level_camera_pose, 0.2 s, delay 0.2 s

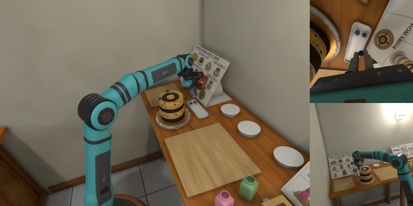R 153 608 920, 23 97 -5, 66 -12 74, 16. Base. Camera 702, -9 56 82, 99 16 0
R538652480523597495566488574016 B500500500

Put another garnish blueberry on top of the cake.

R527631469523597495566488574014
